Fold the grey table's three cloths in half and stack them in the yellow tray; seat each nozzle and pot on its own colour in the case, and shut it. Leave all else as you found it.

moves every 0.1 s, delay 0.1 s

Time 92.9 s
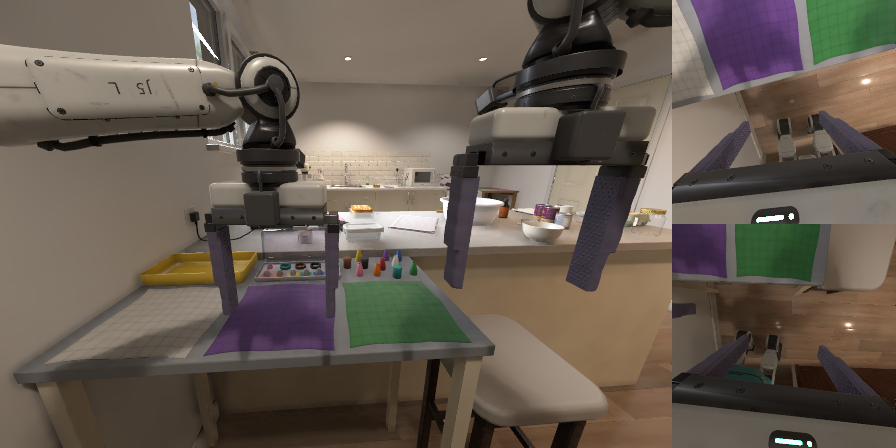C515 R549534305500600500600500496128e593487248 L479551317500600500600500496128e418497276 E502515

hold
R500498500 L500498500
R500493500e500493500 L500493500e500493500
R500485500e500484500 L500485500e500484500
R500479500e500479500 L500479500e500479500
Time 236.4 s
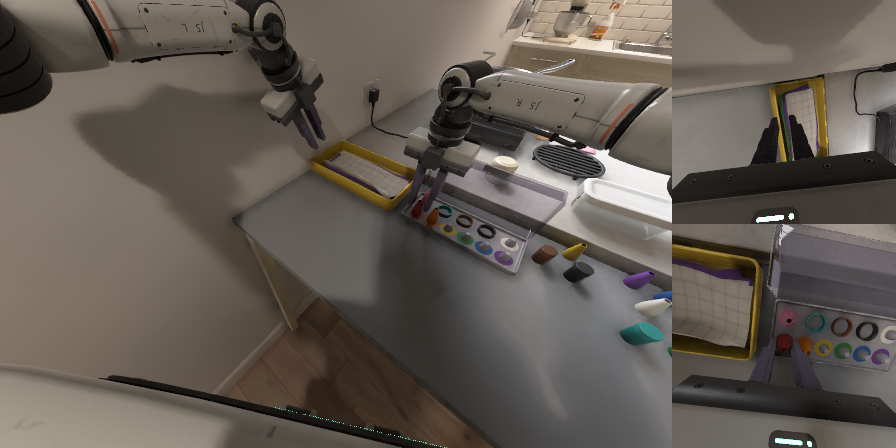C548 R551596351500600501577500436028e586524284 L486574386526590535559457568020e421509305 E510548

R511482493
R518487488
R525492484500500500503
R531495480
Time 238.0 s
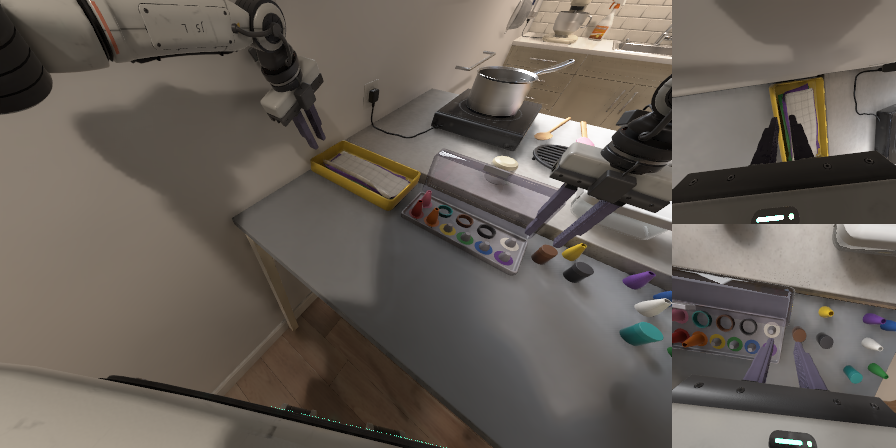C548 R607589317500600501577501436037e627524244 L486574386526590535559457568020e421509305 E510548

R537501493
R535503502e501500497
R533505508e498498504
R526506510
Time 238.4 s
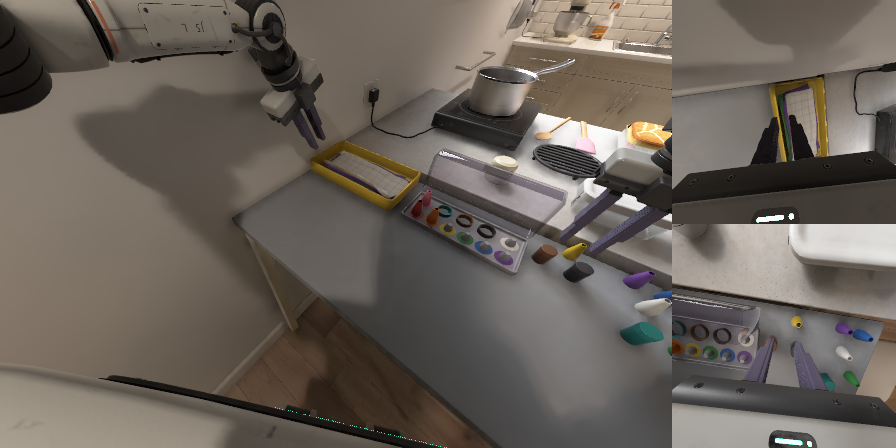C548 R622590317499600500577501436037e628524242 L486574386526590535559457568020e421509305 E510548

R520508509
R513507506
R508504504
R503502502
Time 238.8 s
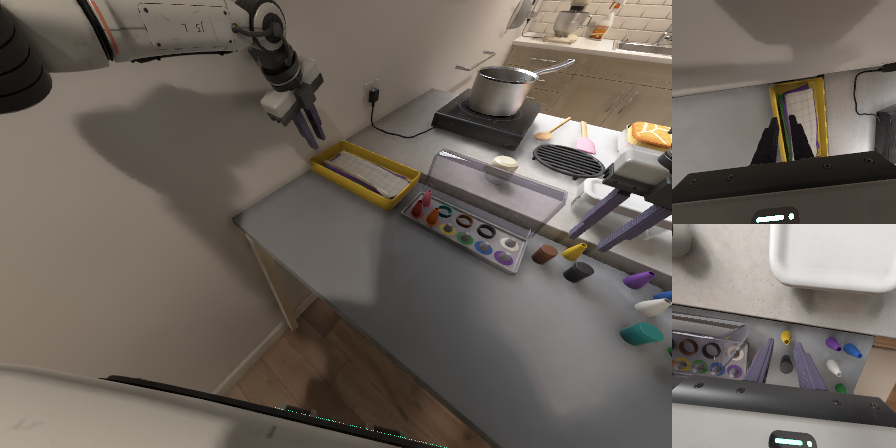C548 R628593320499600500577500436037e627525244 L486574386526590535559457568020e421509305 E510548

hold
hold
hold
R501502500
R501504500
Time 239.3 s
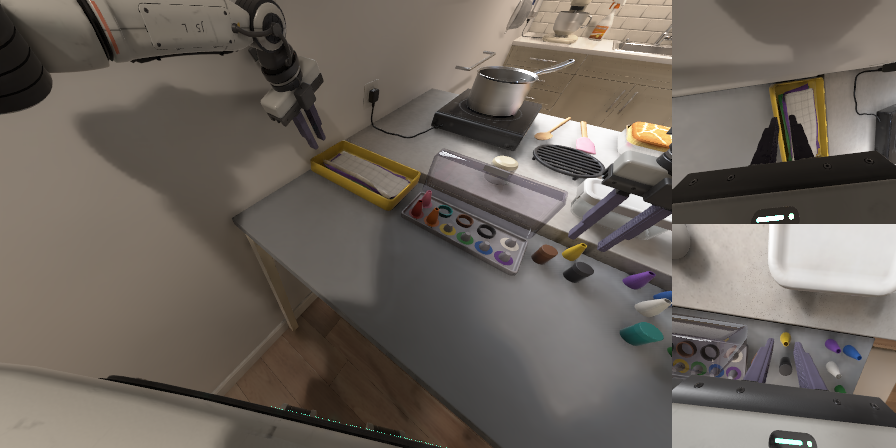C548 R628593320500600500577500436037e627526245 L486574386526590535559457568020e421509305 E510548

R502509499
R502512499
R501515499500501500500
R500517500
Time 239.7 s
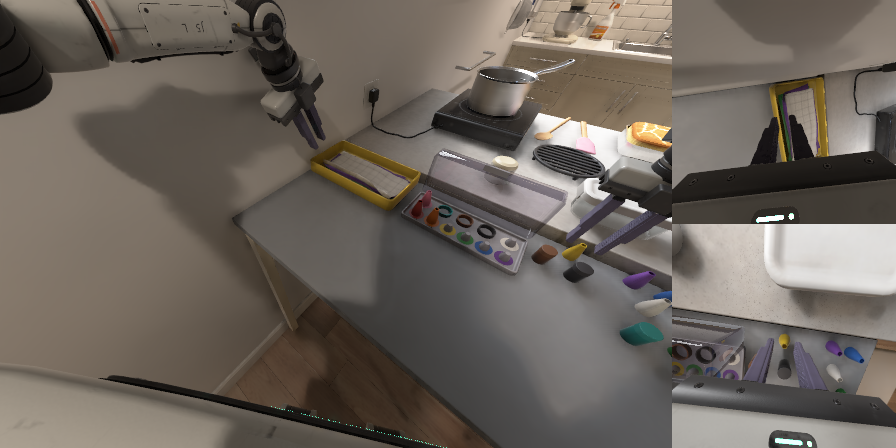C548 R629597320500600500577500436037e628527244 L486574386526590535559457568020e421509305 E510548

R500516500
R501514500
R501510500
R500506500
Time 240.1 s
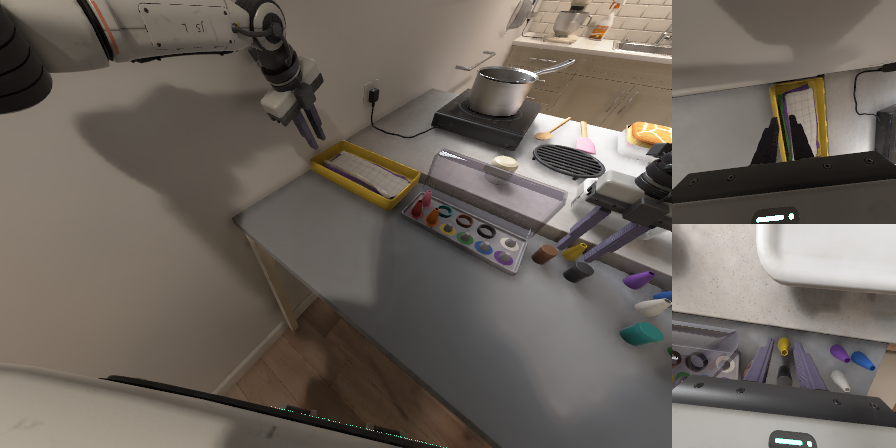C548 R629604320500600500576500435037e628529245 L486574386526590535559457568020e421509305 E510548

hold
R500501500
R500500500500500500497
hold
hold
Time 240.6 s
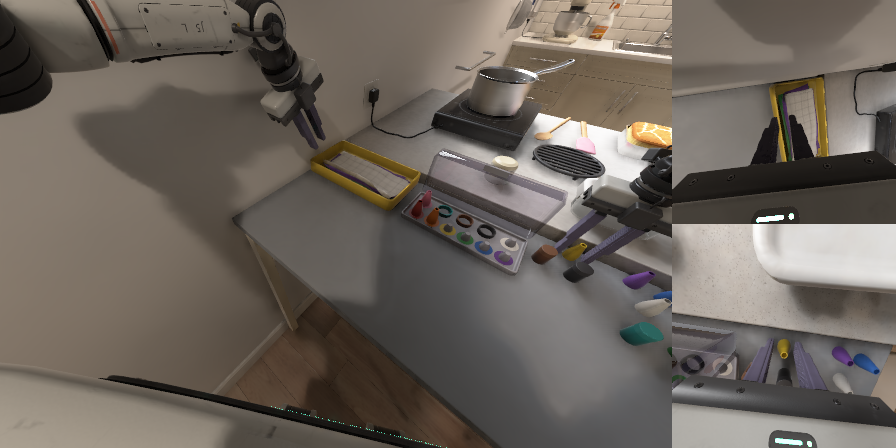C548 R629605320500600500576500435037e628530245 L486574386526590535559457568020e421509305 E510548

hold
hold
R500500501500500500497
hold
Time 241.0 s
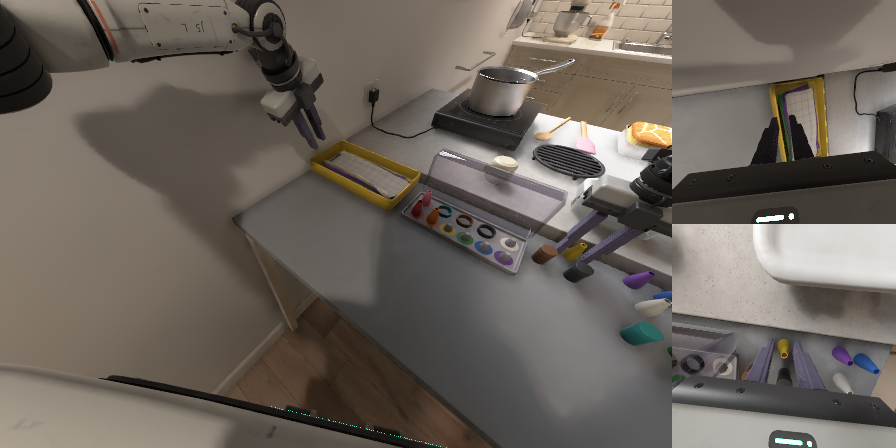C548 R629605320500600500576500435031e628530245 L486574386526590535559457568020e421509305 E510548

R500500500500500500497
hold
R500500500500500500497
R500500500
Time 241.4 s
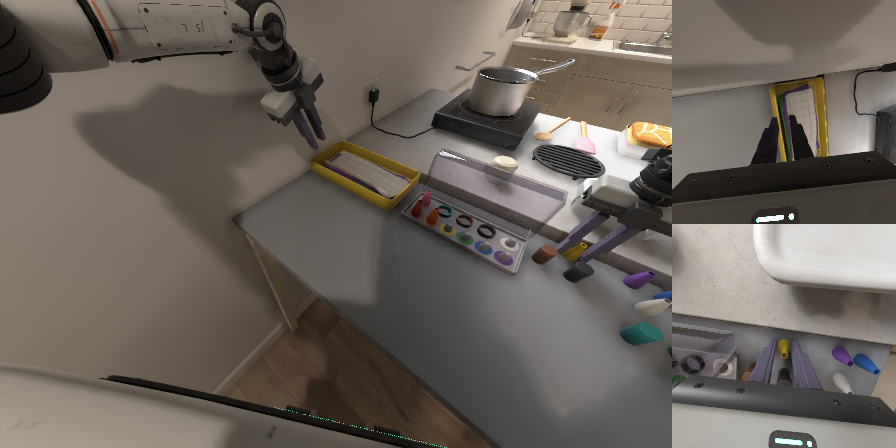C548 R629605320500600500576500435025e628530245 L486574386526590535559457568020e421509305 E510548

R500500500500500500497
hold
R500500500500500500497
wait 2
R500498500
R500494500
R500488500
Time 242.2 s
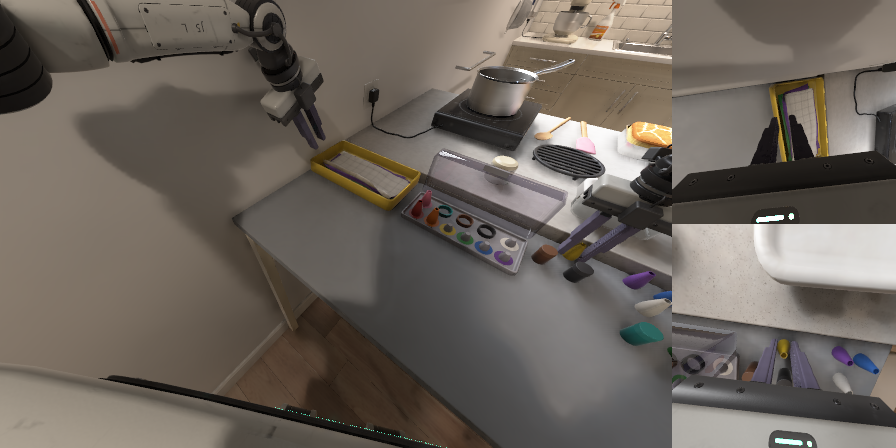C548 R629604320500600500576500435024e628529245 L486574386526590535559457568020e421509305 E510548

R500484500500499499500
R499480499
R497478499
R492479497
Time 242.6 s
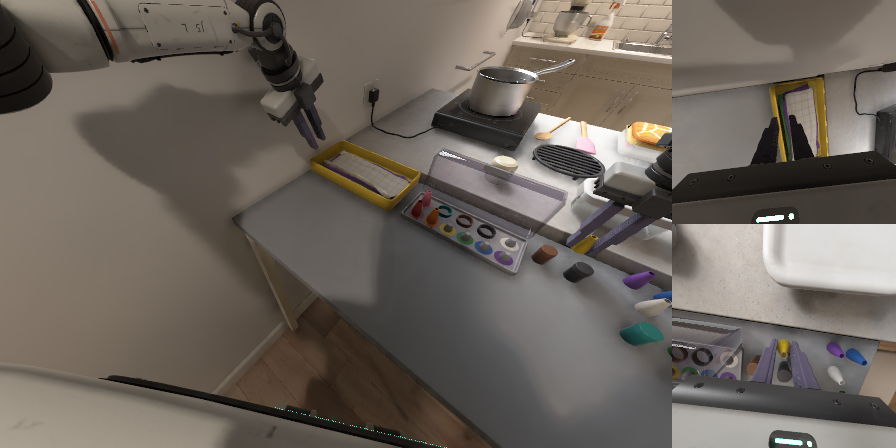C548 R629596319501600501577500436024e628527244 L486574386526590535559457568020e421509305 E510548

R487481494
R480485491
R473490490
R468495492e500494498
